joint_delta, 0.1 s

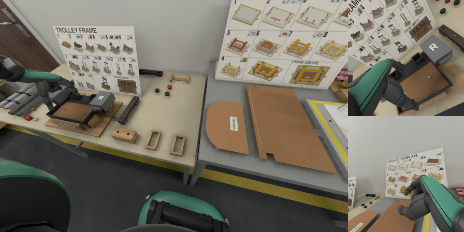R joints 3 40 40 117 108 -63 4, 471 -324 988, 26 84 -48, 90 -2 44, 17, tips 15 24 124, 15 69 126, 7 43 74, -10 40 66, -21 39 60. L joints -3 58 49 105 68 -96 -11, 397 550 882, -19 2 -98, -98 1 19, 92, tips 15 6 124, 24 -100 126, 6 -101 125, -10 -40 66, -22 -39 59. Torso joints 157. Base. Head 14 40. Camera 184 21 1188, 57 19 -80, 24 -97 -6

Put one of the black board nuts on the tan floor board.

R499499499499500500498499t500500500i500500500m500500500r500500500l501500500 L514533460520548517506478t500488500i500511500m500512500r500500500l500500500 T501 B500500500
